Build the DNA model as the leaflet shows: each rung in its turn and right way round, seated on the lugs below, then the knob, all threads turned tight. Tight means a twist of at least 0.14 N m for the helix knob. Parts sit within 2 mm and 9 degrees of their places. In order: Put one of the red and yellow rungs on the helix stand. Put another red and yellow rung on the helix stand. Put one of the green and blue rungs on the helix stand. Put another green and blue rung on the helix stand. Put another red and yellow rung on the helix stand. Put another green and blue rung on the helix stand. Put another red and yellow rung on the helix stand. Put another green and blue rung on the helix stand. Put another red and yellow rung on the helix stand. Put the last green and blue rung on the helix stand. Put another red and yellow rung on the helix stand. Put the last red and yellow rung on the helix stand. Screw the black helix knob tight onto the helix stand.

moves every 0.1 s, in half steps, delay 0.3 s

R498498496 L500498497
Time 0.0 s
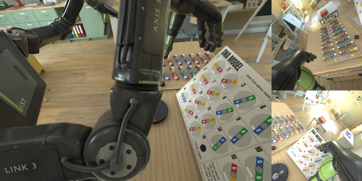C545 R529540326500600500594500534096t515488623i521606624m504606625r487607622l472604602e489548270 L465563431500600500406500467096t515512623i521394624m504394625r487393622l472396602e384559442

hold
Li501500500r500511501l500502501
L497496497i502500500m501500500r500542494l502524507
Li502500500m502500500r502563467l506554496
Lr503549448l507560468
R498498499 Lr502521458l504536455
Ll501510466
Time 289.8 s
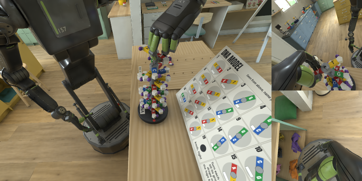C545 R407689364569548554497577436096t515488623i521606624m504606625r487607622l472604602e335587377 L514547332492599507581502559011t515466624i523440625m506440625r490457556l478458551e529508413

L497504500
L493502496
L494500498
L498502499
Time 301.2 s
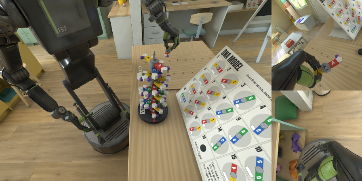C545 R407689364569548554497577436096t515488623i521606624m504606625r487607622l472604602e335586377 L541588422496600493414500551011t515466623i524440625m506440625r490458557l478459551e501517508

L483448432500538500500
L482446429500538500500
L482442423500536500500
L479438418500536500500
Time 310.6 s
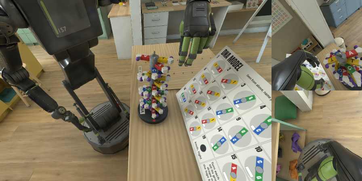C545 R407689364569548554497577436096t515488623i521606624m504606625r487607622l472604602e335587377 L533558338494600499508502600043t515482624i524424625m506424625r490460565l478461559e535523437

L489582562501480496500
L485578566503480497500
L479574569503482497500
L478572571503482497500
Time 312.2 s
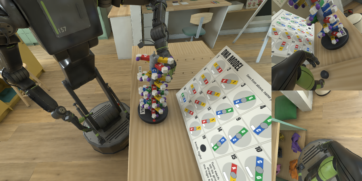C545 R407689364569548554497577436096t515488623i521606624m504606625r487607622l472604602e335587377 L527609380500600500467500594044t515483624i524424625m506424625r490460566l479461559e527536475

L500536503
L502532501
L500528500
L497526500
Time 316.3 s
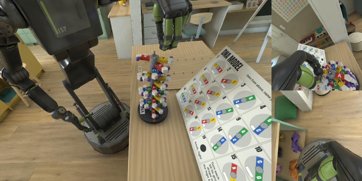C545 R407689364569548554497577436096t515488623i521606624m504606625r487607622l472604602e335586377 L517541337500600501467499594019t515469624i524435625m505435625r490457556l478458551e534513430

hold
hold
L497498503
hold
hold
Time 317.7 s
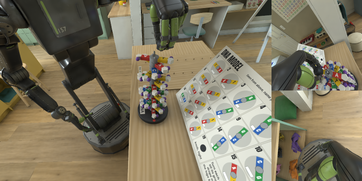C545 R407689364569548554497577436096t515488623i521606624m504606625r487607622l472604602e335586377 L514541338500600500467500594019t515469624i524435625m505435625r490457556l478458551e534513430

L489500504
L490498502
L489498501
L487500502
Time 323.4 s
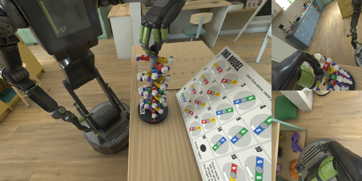C545 R407689364569548554497577436096t515488623i521606624m504606625r487607622l472604602e335586377 L510545338500600499583500556019t516470624i523435625m506435624r490457556l478458551e532523418

L500500503500466500500
L502500504500428500500
L500498506500404500500i500501500e528500583
L499496504500396500500
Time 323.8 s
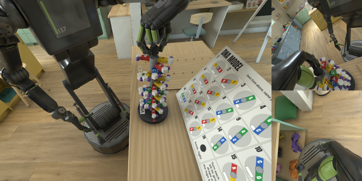C545 R407689364569547554497577436096t515488623i521606624m504606625r487607622l472604602e335587377 L510545338500600500597500524023t517472624i523434625m506434624r490457556l478458551e528521410

L497496503497396500500
L497496500497398500500i500502500
L497496500499400502500
L497496500499402502500
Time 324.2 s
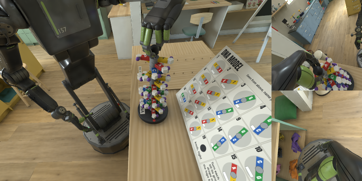C545 R407689364569548554497577436096t515488623i521606624m504606625r487607622l472604602e335587377 L510546339501600501564499577025t516472624i524432625m506432624r490457556l478458551e533522424

L497498500500402500500i499502499
L497500500500398500500
L498498499500394500500
L498498499500392500500
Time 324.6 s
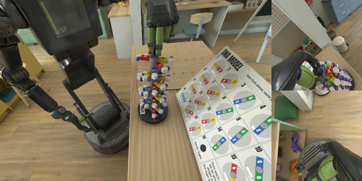C545 R407689364569548554497577436096t515488623i521606624m504606625r487607622l472604602e335587377 L510545339500600500487500599025t516472624i524433625m506432624r490457556l478458551e534515430

L498498499499392502500e469462417
L497500500500392500500e457426422
L497498500500392500500e441400427
L497496500500392500500e430402431
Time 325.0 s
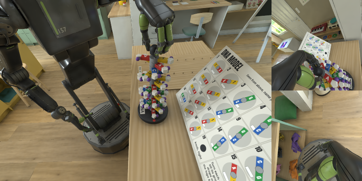C545 R407689364569548554497577436096t515488623i521606624m504606625r487607622l472604602e335587377 L509545338500600501427500569024t516472624i523434624m506432624r490457556l478458551e531511420

L499496502500392500500e422416434
L499496502500392500500i500501500m500501500e416430438
L499496502500392500500i500501500e421452441
L499496502499404502500t499499500i500498501m500500501r500503510l501503509e441482449
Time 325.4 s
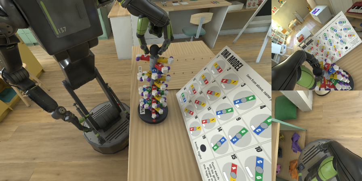C545 R407689364569547554497577436096t515488623i521606624m504606625r487607622l472604602e335587377 L509546338500600500400500495025t516473624i523434624m506431624r490457556l478458551e520493404

L497496503499426502500t499492498i500502500m500503499r500502509l501502507e465502464
L499498504t500485496i499506499m500507498r500501503l501501503e478496483
L499498504500510500500t501482494i499509497m500509496r500500497l501500498e489482504
L497498503500550500500t501490497i499505498m500505498r500500497l501500498e502472523
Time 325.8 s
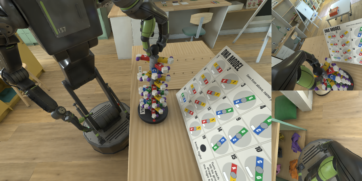C545 R407689364569547554497577436096t515488623i521606624m504606625r487607622l472604602e335587377 L510545337500600500437500422025t516472624i524432625m506430625r490460561l479461556e503483390

L499498504500580500500t500490497i499506498m500506498r500500497l500500498
L499496504500594500500t500489497i499507498m500507498l500500498e535478554
L499496504500598500500t500487496i499508498m500508498r500499497l500499498
L500496503500598500500t500485495i499509498m500509497l500499498
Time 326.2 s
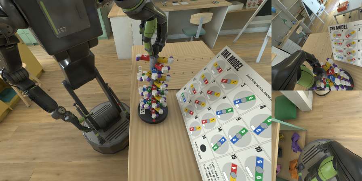C545 R407689364569547554497577436096t515488623i521606624m504606625r487607622l472604602e335586377 L509546337500600500432500427020t516467623i524433625m506432624r490460561l479461555e501480392

L500496503498598499500t501484495i498509498r500499498l500499498
L500496503498598499500t501483494m500509497r500499498e545500579
L503496503500596500500t500489497i499506499m500506498l500499499
L503496503500596500500r500499499e548524582
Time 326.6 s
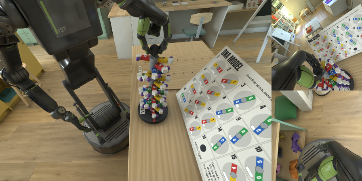C545 R407689364569547554497577436096t515488623i521606624m504606625r487607622l472604602e335586377 L509546338500600501401500490019t516468623i524434625m506433625r490459558l478460553e510476404

L502496501500598500500t500488496r500499499
L502498501500596500500t501485495i499506498m500507498e542540574
L503498500498592499500t501488496i499505498m500506498
L503498500498588499500t501486495i499506498
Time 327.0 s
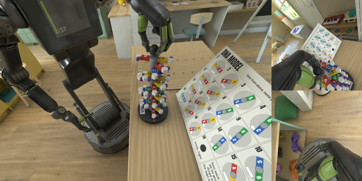C545 R407689364569547554497577436096t515488623i521606624m504606625r487607622l472604602e335587377 L509546338500600501419499558020t515469624i524434625m506433625r490458556l478459551e520479421

L503498500500584500500t501483494i499507498m500507497
L501498498500582500500t500482494i499508498m500508497
L503498497502584501500e527584494
L503498497502588501500e524594473
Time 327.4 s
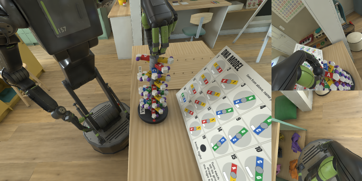C545 R407689364569548554497577436096t515488623i521606624m504606625r487607622l472604602e335587377 L509546339501600500475500597019t516469623i523434625m505433625r490457556l478458551e528488434

L501498498502592501500
L500498497502596501500
L500500497502598501500t499484495m501507498
L498500499502600501500t499486495i499507498m501506498
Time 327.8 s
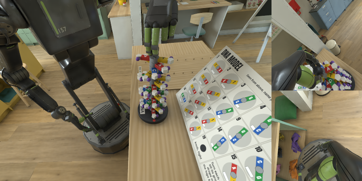C545 R407689364569548554497577436096t515488623i521606624m504606625r487607622l472604602e335587377 L510546339501600500536499593019t517468623i524434625m505434625r490457556l478458551e533504434

L497498497502586501500t499494498i499503499m500503499e476506415
L496500499504566501500t500501500i500499500m499500500
L494500500503540500500t500502500i500498500m499498500
Lt499502500i500498500
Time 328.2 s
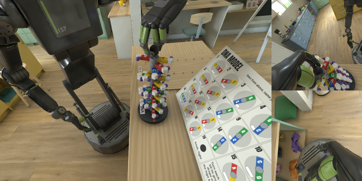C545 R407689364569548554497577436096t515488623i521606624m504606625r487607622l472604602e335586377 L510545338501600498592500539019t517468623i524434625m506433625r490457556l478458551e530512416

L496498502
Li500501500m500501500
Li500501500
hold
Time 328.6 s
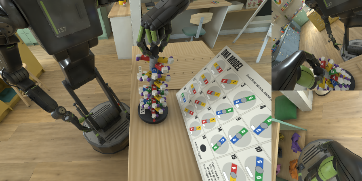C545 R407689364569547554497577436096t515488623i521606624m504606625r487607622l472604602e335586377 L510546338501600499599500517024t518471624i524432625m505432625r490457556l478458551e528512411

hold
L497498503t499499500
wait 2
L499498502500478500500t500498499
L499498502500452500500
L499498504500424500500e523490571
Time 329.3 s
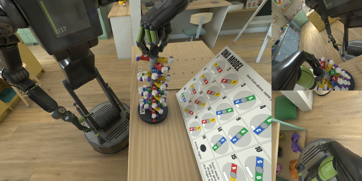C545 R407689364569548554497577436096t515488623i521606624m504606625r487607622l472604602e335586377 L510545338500600500599500517024t517472624i524432625m505433625r490457556l478458551e528512411

L499496504499404502500t500498500
L498494506499396502500t500498500
L495496503497398500500e505454571
L494496500497404500500t501499500
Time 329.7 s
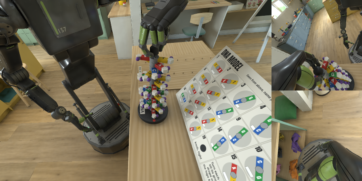C545 R407689364569548554497577436096t515488623i521606624m504606625r487607622l472604602e335587377 L510546338501600501583499555024t516471623i524432625m505433625r490457556l478458551e531511419

L497496500499410502500t501500500
L497496500499412502500e487446512
L496498499499412502500
L496498499500412500500
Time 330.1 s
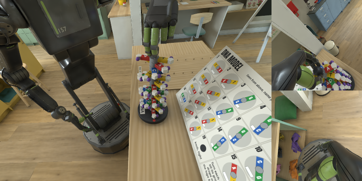C545 R407689364569548554497577436096t515488623i521606624m504606625r487607622l472604602e335586377 L510546339501600500525499597023t516471623i524432625m505432625r490457556l478458551e533503434

L497498497500408500500
L497498497500400500500e467450437
L498498499500394500500
L498496499500392500500e452460413
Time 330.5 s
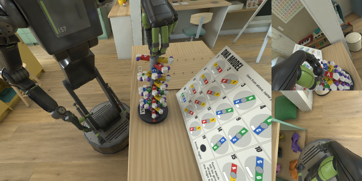C545 R407689364569548554497577436096t515488623i521606624m504606625r487607622l472604602e335586377 L509546339500600500453500588024t517471623i524432625m505432625r490457556l478458551e529491431

L498498499502392501500e444464409
L498500499502390501500e440472408
L498498499502390501500
L497500500502390501500
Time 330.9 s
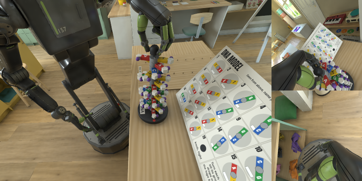C545 R407689364569548554497577436096t515488623i521606624m504606625r487607622l472604602e335587377 L509545338500600500408500539024t517471623i524432625m505432625r490457556l478458551e522484418

L499502502502392501500e455516426
L499500502502394501500t498500501i500499500m501500500r500502507l501502506e449508437
L499498502502410501500t499498500i499502500m501502499r500502510l501502508
L499496502500434500500t500489497i499506499m501506498r500501506l501501505e472510468
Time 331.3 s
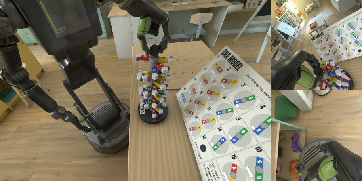C545 R407689364569547554497577436096t515488623i521606624m504606625r487607622l472604602e335586377 L509545338500600500408500460024t517471623i524432625m505432625r490457556l478458551e511482401

L499498504500478500500t501482494i498511498m500510497r500499498l500499498e479488490
L499498504500522500500t501483494r500500497l501500497
L499498504500560500500t501483494i499510497m499510496r500500497l500500498
L499498504499586502500r500500497l500499498
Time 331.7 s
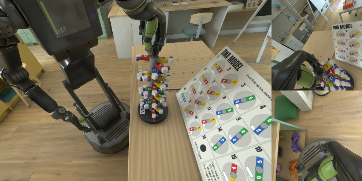C545 R407689364569547554497577436096t515488623i521606624m504606625r487607622l472604602e335587377 L509546338500600500445500416020t516469623i524433625m506433625r490459564l479460558e503484390

L499496504500598500500l500499498
L499496504500598500500m500509497r500499497l500499498
L499496502500598500500
L500496503498598499500r500499498l500499498e543494575
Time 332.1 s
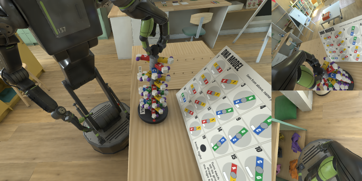C545 R407689364570547554497577436096t515488623i521606624m504606625r487607622l472604602e335587377 L509546338499600500413500451019t516468623i524434625m506434624r490459559l479459554e504479395

L500496503498598499500
L500496503500598500500t501484495i499508498r499499499
L502496501500596500500e548526582
L502496501500596500500t501485495m500508497
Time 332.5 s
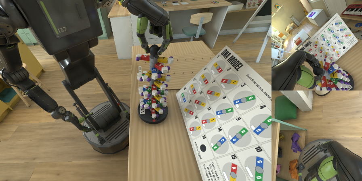C545 R407689364569547554497577436096t515488623i521606624m504606625r487607622l472604602e335587377 L509546339500600501405500531019t515468623i524434625m506434625r490458556l478458551e516477414

L500496500500594500500t501486496i499507499
L500498500500592500500t501487496m500507498e534544559
L500498500498588499500i499506498
L500498500498584499500t501488496i499505498m500506498
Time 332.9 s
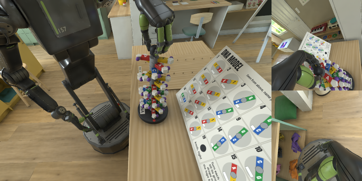C545 R407689364569548554497577436096t515488623i521606624m504606625r487607622l472604602e335586377 L509546339500600501441499581019t515469623i524434625m506434625r490457556l478458551e523482427

L500498500500584500500t500491497i499504498m500505498e526568510
L500498500500586500500i499504499e528594490
L500498500500590500500t500488497i499505499
L500500500500594500500t501484495i499506498m500506497
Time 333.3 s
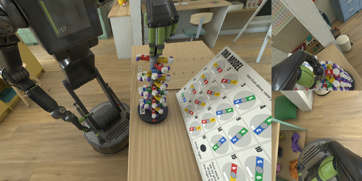C545 R407689364569548554497577436096t515488623i521606624m504606625r487607622l472604602e335586377 L510546339500600500502500600020t516469624i524435625m506434625r490457556l478458551e530492436

L498500499500598497500t500484495i499508498m500508497
L498500499500600497500t500484495
L497500500501596498500t500488497i499506499m500506498
L497498500501578498500t500496499i500502499m500502499
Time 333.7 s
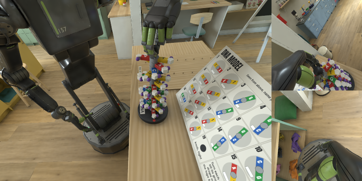C545 R407689364569548554497577436096t515488623i521606624m504606625r487607622l472604602e335587377 L510546339500600500563500577019t516469623i523434625m506434625r490457556l478458551e533508430

L497498500501554498500t500501500i500499500m500499500
L496500502501510498500t500502500i500497500m500497500e495492490
L497500503501466498500
L499500504501428498500i500499500m500499500
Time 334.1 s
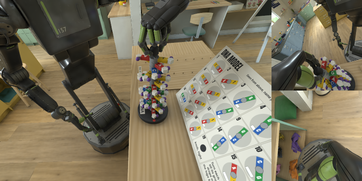C545 R407689364569548554497577436096t515488623i521606624m504606625r487607622l472604602e335587377 L510545338500600499597501526021t516470624i524434625m506434625r490457556l478458551e530513415

L499498504501404498500i500501500
L499496504500396500500e516472585
L497496503497396500500e505450573
L496496502497404500500e491422556
